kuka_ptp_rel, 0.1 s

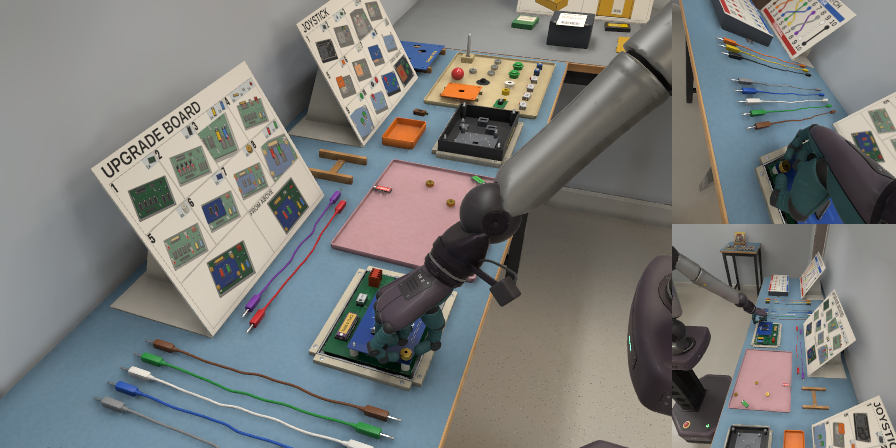R joints -20 18 10 118 15 9 -24, 445 253 29, -1 -1 -100, 78 62 -1, 11, tips 18 29 107, 17 65 108, 6 44 74, -10 40 66, -22 39 59. Torso joints 597. Base. Camera 276 859 693, 33 -75 -57, -92 -39 -3

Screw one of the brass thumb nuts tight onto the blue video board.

PTP_REL {A1 3.78, A2 1.02, A3 3.20, A4 -0.80, A5 4.67, A6 2.06, A7 -9.54}
